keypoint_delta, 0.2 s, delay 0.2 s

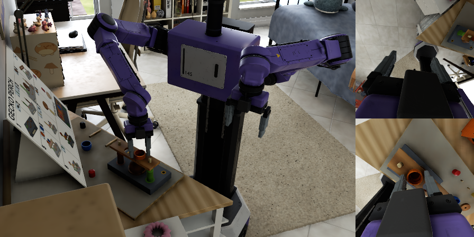R -106 864 1051, 3 99 -14, -97 0 -25, 50. L 221 640 912, 1 100 2, -86 0 52, 94. Base. Camera 1006, 2 56 83, 100 -3 0

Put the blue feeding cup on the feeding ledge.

R496491503501499500501499500 L500500500 B500500500
